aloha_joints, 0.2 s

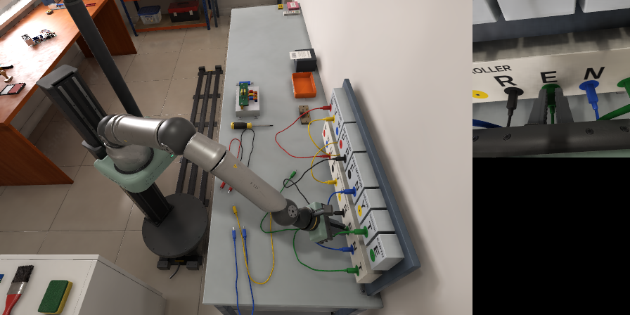R joints 1 62 6 68 -93 -19 -109, 851 121 901, 71 41 -58, 50 -86 0, 11. Torso joints 531. Base. Camera 809 -284 1710, -39 48 -79, 84 53 -10
[0.016, 1.082, 0.110, 1.179, -1.618, -0.337, -1.897, 0.10, 0.531, 0.000, 0.000, 0.000]

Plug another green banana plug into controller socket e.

[-0.002, 1.104, 0.093, 1.134, -1.646, -0.343, -1.849, 0.00, 0.531, 0.000, 0.000, 0.000]
